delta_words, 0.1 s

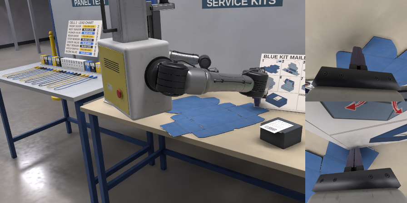R 517 581 1513, 14 96 24, 86 1 -51, 0. L 278 569 1762, -1 100 -1, 44 0 -90, 0. Base. Camera 1416, -2 33 94, 100 7 0

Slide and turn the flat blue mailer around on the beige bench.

R right 1 away 3 open 5 L left 14 down 1 away 12 cw 1 open 1 B500500500
